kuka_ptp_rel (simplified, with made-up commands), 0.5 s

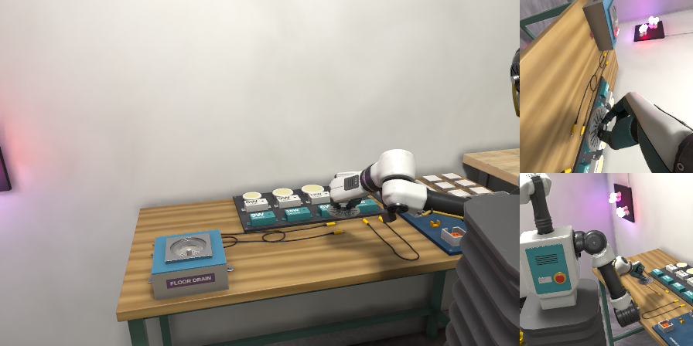R joints -19 16 126 -28 -71 -4, 332 -404 949, -1 -69 -72, 100 -1 0, 2, tips 15 34 125, 16 59 126, 7 44 65, -10 42 58, -22 41 52. Torso joints 425. Base. Camera 393 546 1384, 16 -93 -34, -99 -15 -4

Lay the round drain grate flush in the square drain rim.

PTP_REL {A1 17.15, A2 -10.90, A3 -12.64, A4 3.40, A5 5.93, A6 -19.61}
GRIP(0.0)
